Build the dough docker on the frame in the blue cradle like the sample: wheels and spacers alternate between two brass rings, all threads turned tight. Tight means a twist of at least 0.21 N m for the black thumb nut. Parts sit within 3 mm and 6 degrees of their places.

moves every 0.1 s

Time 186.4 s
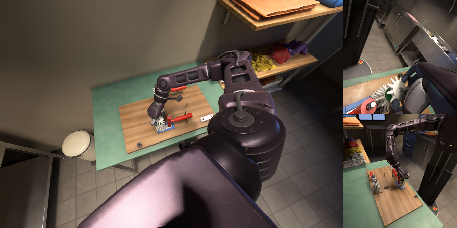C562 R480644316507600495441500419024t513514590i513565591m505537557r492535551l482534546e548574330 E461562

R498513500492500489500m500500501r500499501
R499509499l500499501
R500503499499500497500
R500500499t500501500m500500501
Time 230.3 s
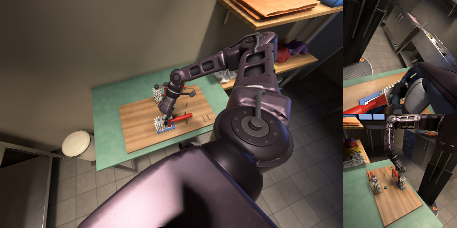C562 R492638319499600500441500420013t514521591i514556592m505538553r492536547l482535542e558559329 E461562

hold
hold
hold
R499502500
R499504500
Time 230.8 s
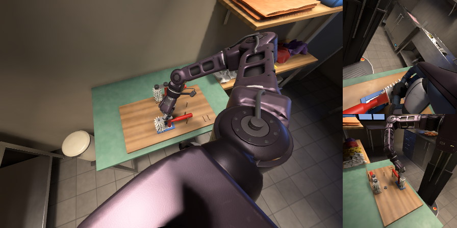C562 R493639320500600500441500420013t514521591i514556592m505538553r492536547l482535542e559560329 E461562

R499505500
R499505499
R499506499
R499506499
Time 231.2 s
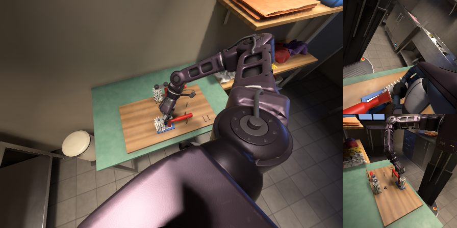C562 R493642320500600500441500420013t514521591i514556592m505538553r492536547l482535542e558561329 E461562

R500506499
R500506499
R500505499
R499499499
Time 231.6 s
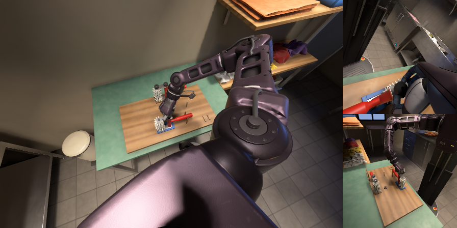C562 R493643320500600500441500420013t514521590i514555591m505538553r492536547l482535542e557561330 E461562

hold
hold
hold
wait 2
R500500500500523500500t501506497i502491497l500500501
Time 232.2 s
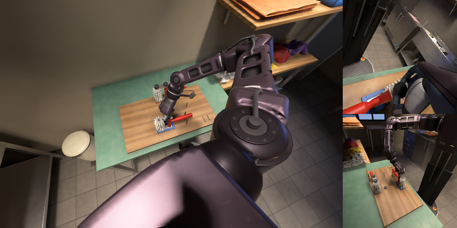C562 R493642320500600500441500420013t514521591i514556592m505538553r492536547l482535542e557561329 E461562

R500500500500544500500t501509496i502489496
R501500500500549500500
R500500499500540500500
R500500500500533500500
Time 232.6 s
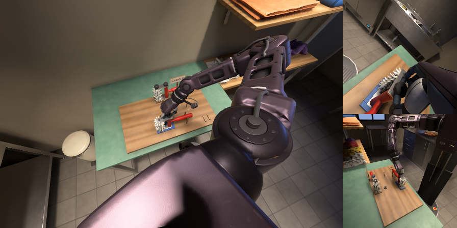C562 R493642321501600500407501463012t514522590i515556592m505538553r492536547l481535543e566560325 E461562

R499500499500531500500
R499500498500531500500e515507488
R500500498500532501500
R500500499501533500500
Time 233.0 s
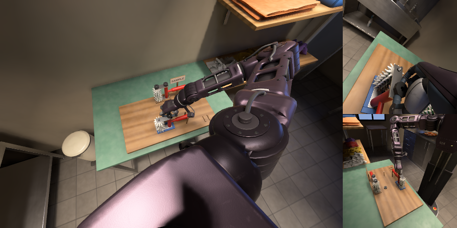C562 R493643320500600499400500504012t514522590i515556592m505538553r492536547l481535543e571562320 E461562

R499501500501537500500e507515491
R499501501501547500500
R499500501500548501500
R499499501501532501500
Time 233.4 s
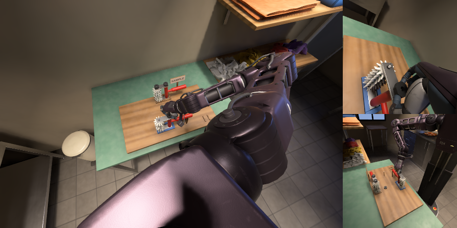C562 R493642321500600499418500557012t514522590i515556592m505538553r492536547l481535543e572568318 E461562

hold
hold
hold
Rt501507498i501490496
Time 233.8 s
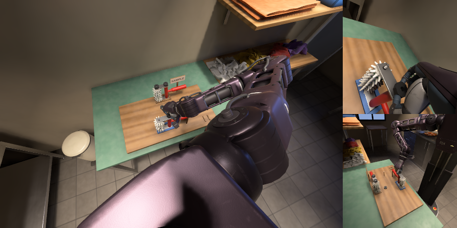C562 R493642321499600500425499566012t514522590i515556592m505538553r492536547l481535543e571570318 E461562

Rt500503499i500496499
Rt500499500i500501500
Rt499497500i500503500
Rt499495501i500504500
Rt499494499i499506499m500499503r500500502l501499502
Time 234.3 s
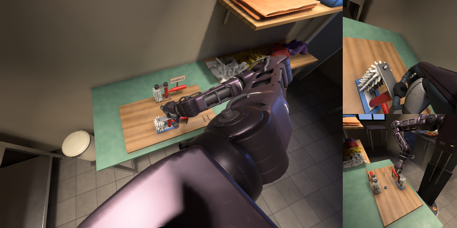C562 R494642321500600500425500566017t513519591i514559592m505538553r492536547l481535543e571570319 E461562

Rt500497499i499504499m500498506r500499503l500499503
Rt501500499m500498506r500498504l500498504
Rm500500505r500499505l500500503
R499497499500495500500m500501504l500500501
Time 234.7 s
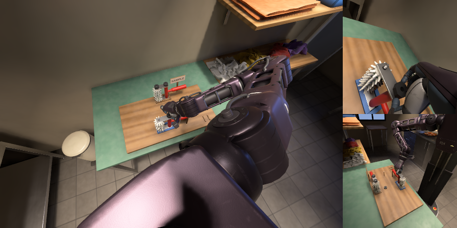C562 R494642321500600500425500566020t514516590i514563591m505536559r492534552l481534547e571570318 E461562

R499494499500488500500i500499500r500500503l500500501
R499493499500475500500r500500502l501499502
R499494499499464499500
R499494499499458500500e503480502
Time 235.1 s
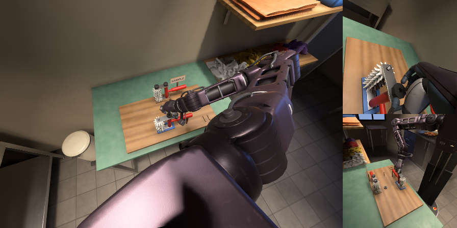C562 R494640320501600500408501540020t514517590i514562591m505537562r492534555l482533549e574565318 E461562

R498495500500460500500l500500501e499484505
R498497501500464501500e493488508
R498499500500467500500
R498499500500466500500
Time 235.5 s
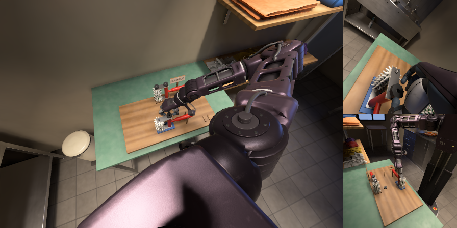C562 R493639321501600500400501491020t514517590i514562591m505537562r492534555l482533550e572560321 E461562

R499499498500462500500
R498499498500458501500
R498499497499454501500
R498499498499447500500
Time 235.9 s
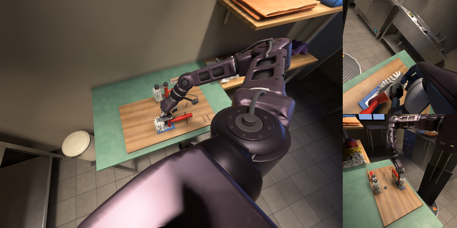C562 R493639321500600501415500448020t514517590i514562591m505537562r492534555l482533550e565561325 E461562

R499499498500440500500
R499499498500438500500e456506520
R499499498500437500500
R499499498500436499500e446492519
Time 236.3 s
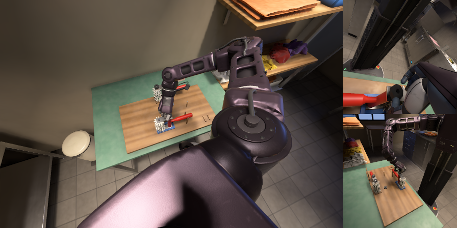C562 R493639320499600500488500401020t514517590i514562591m505537562r492534555l482533550e550564332 E461562

R500500498501436499500e440479518
R500500499501436499500e435467515
R501500500501437499500e438471508
R502502500501437499500e447477503
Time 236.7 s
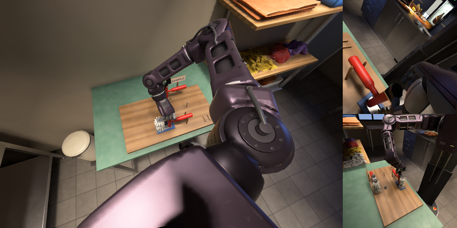C562 R493639320499600499558500419020t514517590i514562591m505537562r492534555l482533550e527555338 E461562

R502504499501436500500e449481499
R502507500501436500500e454487495
R500505500501446500500e466490495
R500505499501467500500
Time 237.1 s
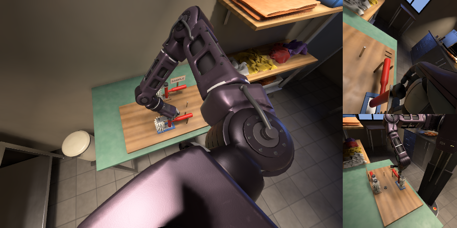C562 R494641320500600500600500498020t514517590i514562591m505537562r492534555l482533550e510549337 E461562

hold
hold
hold
R500500498500501499500t500503500i500497500
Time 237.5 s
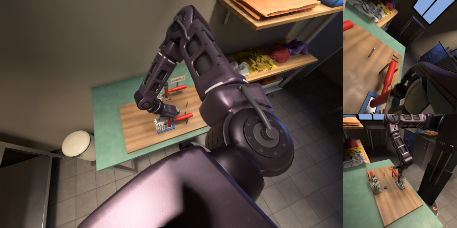C562 R494641320499600500600501509020t514517590i514562591m505537562r492534555l482533550e508549336 E461562

R500500497500502499500t500505500i500495500
hold
Ri500495500
R500501499t500498500i500499500
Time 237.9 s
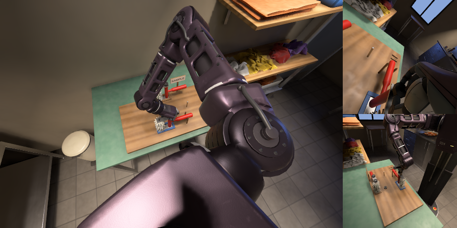C562 R494641320500600500600500507014t514520590i514557592m505537562r492534555l482533550e508549336 E461562

R500501499500504500500t500502499i501496498r500500499l500500499
R500500499500524500500t500506498i501493497m500500497r500500497l500500498
R499500498500547500500t501509497i502491496l501500498
R499500499500562500500i501492497l501500498e532506505
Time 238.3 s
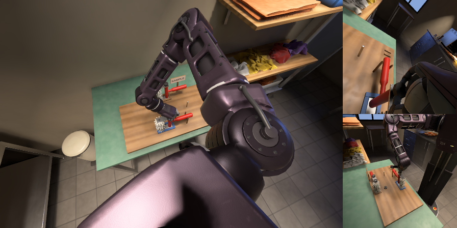C562 R494642320500600500597500477012t514521590i515556591m505537560r492534553l482533548e513551337 E461562

R499500499500564500500t502510497i502490496m500500497r500500498l501500498
R499499499501564500500i501490497r500500498l500500498
R499500498501564500500m500500497r500500498l500500498e554515498
R499500499500564501500t501509497m500500497r500500498l500500498e559516494
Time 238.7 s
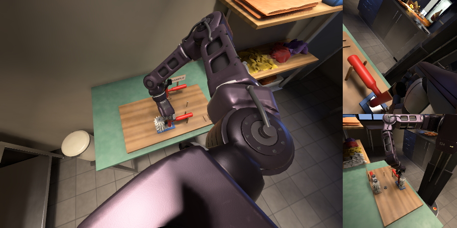C562 R493641320501600500546500411012t515522590i514556591m505537557r492534551l482533546e528554338 E461562

R500500499500565501500e564518488
R500500499500565500500i502490496m500500498r500500498l500501498
R500500499500565500500
R500500500501565500500
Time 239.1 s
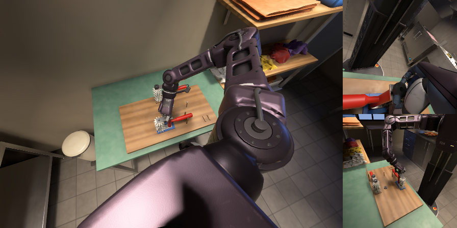C562 R493642320501600500471500404012t514522590i515556592m505537554r492534549l482534544e551559332 E461562

R500500499501563501500m500501499r499501499l500501499
R500500499501552501500
R500500499500540501500
R500500499500533501500
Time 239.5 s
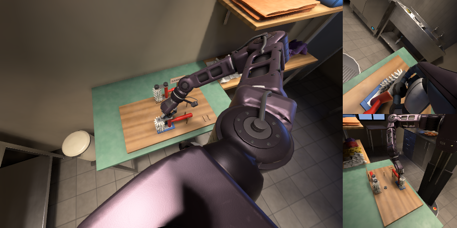C562 R493642321501600500410501457012t514522590i515556592m505538553r491535548l482535543e564558326 E461562

R499500498500531501500r500501499e516502489
R499500497500531501500
R499500497500531500500e516513486
R500500498501531500500
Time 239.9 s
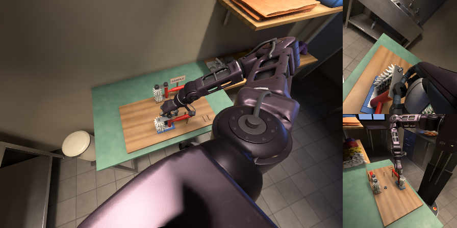C562 R493642320501600499400501498012t514522590i515556592m505538553r491535547l482535543e570560322 E461562

R500500499501532500500
R499501499501539500500e505517492
R499501499501548500500
R499500499501543501500
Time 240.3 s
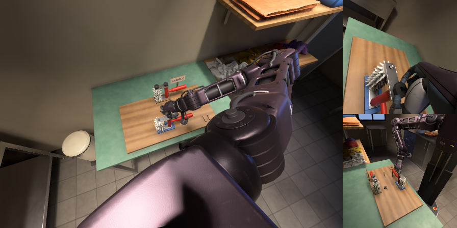C562 R494642320501600499412501548012t514522590i515556591m505538553r491535547l482535543e573566319 E461562

R499499500501525501500
hold
hold
hold
Rt501505498i500495498
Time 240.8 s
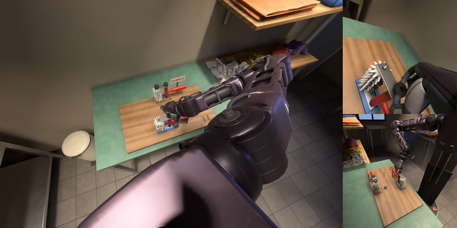C562 R494642321500600500425500566012t514522590i515556592m505538553r491535547l482535543e571569319 E461562

Rt501500500i500499500
Rt500498500i500502500
Rt499495500i500503500
Rt499494501i500505500m500499502r500500501l500500501
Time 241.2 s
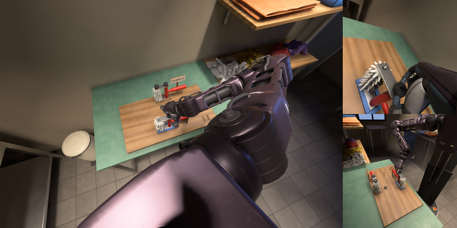C562 R494642321500600500425500566015t514520591i515558592m505538553r491535547l482535543e571569319 E461562

Rt499496500i499505500m500499505r500499505l501498502
R499500499t500499500i499503500m500498506r500499504l500498504
Ri499500499m500499506l500499503
R499498499500497500500m500500504r500498503
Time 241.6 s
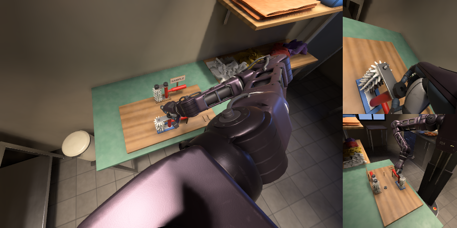C562 R494642320500600500425500566020t513516591i514563592m505536559r492534551l482533546e571569319 E461562

R499495499500490500500m500501503l500501503
R499493499500479500500r500499502
R499494499500467499500r500500501l500500501
R499494499500459500500r500501501l500500501
